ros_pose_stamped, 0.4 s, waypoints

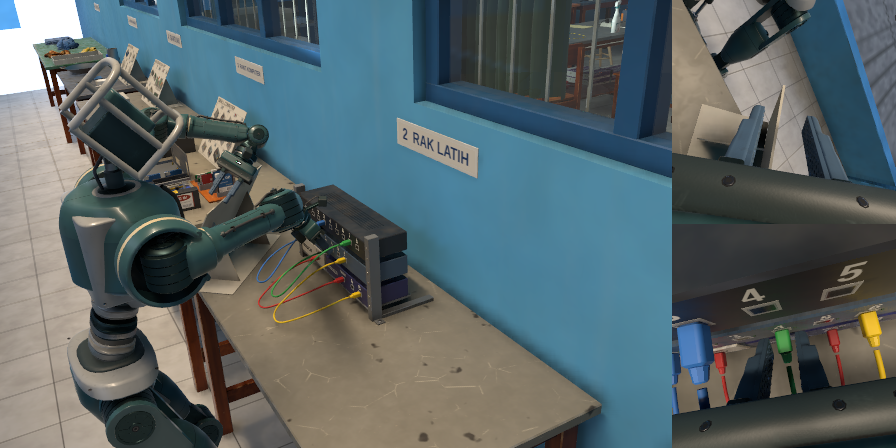R 588 110 918, 56 -5 -83, -8 -100 0, 23. L 363 313 1081, -74 -14 -66, -57 65 50, 39. Base. Camera -214 -1354 1742, 45 79 -41, 85 -52 -7
right_pose: {position: {x: 0.5881, y: 0.1097, z: 0.9181}, orientation: {x: 0.955, y: -0.037, z: 0.293, w: 0.013}}
right_gripper: {position: 0.0232}
left_pose: {position: {x: 0.3634, y: 0.3134, z: 1.0810}, orientation: {x: 0.406, y: -0.815, z: -0.111, w: 0.399}}
left_gripper: {position: 0.0386}
base: {forward: 0.0000, left: 0.0000, turn_left: 0.000}

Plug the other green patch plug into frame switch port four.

right_pose: {position: {x: 0.5755, y: 0.1100, z: 0.9295}, orientation: {x: 0.955, y: -0.031, z: 0.293, w: 0.011}}
left_pose: {position: {x: 0.3634, y: 0.3135, z: 1.0808}, orientation: {x: 0.406, y: -0.815, z: -0.111, w: 0.399}}
base: {forward: 0.0003, left: 0.0000, turn_left: 0.000}
